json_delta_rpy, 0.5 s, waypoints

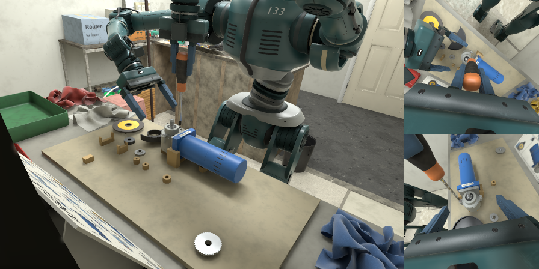R 395 -107 136, -1 77 -64, 100 1 0, 110. L 353 -60 250, 0 0 -100, -42 91 0, 29. Base. Camera 875 405 438, -71 -52 -47, -62 78 7

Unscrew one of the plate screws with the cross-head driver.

{"right": {"position": {"x": 0.1, "y": 0.1, "z": -0.2}}, "left": {"position": {"x": 0.3, "y": 0.7, "z": 0.5}, "rotation": {"roll": 0.0, "pitch": 0.1, "yaw": -44.4}, "grip": 0.00}, "base": {"forward": 0.0, "left": -0.2, "turn_left": 0.0}}
